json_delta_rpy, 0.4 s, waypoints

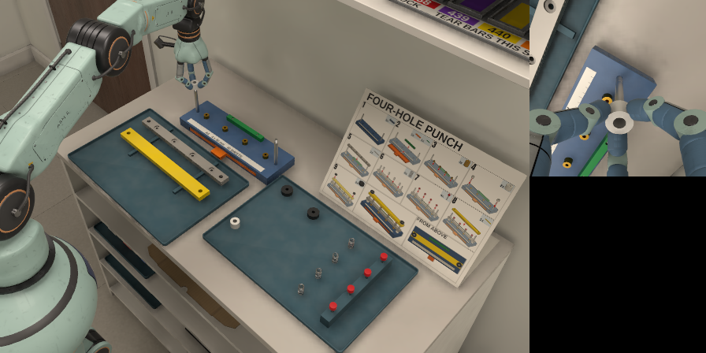R 650 242 139, -1 0 -100, 100 1 -1, 17, tips 0 -15 146, 15 8 146, -15 8 146. Base. Camera -131 -816 1125, 49 48 -73, 70 -71 0

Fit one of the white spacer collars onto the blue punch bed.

{"arm": {"position": {"x": 0.2, "y": 0.0, "z": -10.7}, "grip": 0.02, "thumb": {"thumb_x": 0.0, "thumb_y": 11.7, "thumb_z": -5.3}, "index": {"index_x": -15.2, "index_y": -9.0, "index_z": -8.2}, "middle": {"middle_x": 15.8, "middle_y": -8.3, "middle_z": -8.1}}}
